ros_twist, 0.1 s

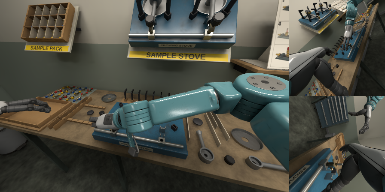R 489 135 107, 56 7 -83, 5 99 12, 96, tips 16 -28 114, 21 122 114, 4 122 115. L 410 384 186, 18 -19 -96, -65 72 -26, 96, tips 16 36 106, 21 -130 107, 4 -130 108. Base. Head 0 33. Camera 213 0 436, 84 0 -54, 0 -100 0

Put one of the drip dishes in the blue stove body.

right_twist: {linear: {x: 0.004, y: 0.000, z: 0.042}, angular: {x: 0.00, y: 0.00, z: 0.00}}
right_gripper: {position: 0.096}
right_thumb: {thumb_x: 0.000, thumb_y: 0.000, thumb_z: 0.000}
right_index: {index_x: 0.000, index_y: 0.000, index_z: 0.000}
right_middle: {middle_x: 0.000, middle_y: 0.000, middle_z: 0.000}
left_twist: {linear: {x: 0.000, y: 0.000, z: 0.000}, angular: {x: 0.00, y: 0.00, z: 0.00}}
left_gripper: {position: 0.096}
left_thumb: {thumb_x: 0.000, thumb_y: 0.000, thumb_z: 0.000}
left_index: {index_x: 0.000, index_y: 0.000, index_z: 0.000}
left_middle: {middle_x: 0.000, middle_y: 0.000, middle_z: 0.000}
cmd_vel: {linear: {x: 0.000, y: 0.000}, angular: {z: 0.00}}
head: {pan: 0.00, tilt: 0.00}
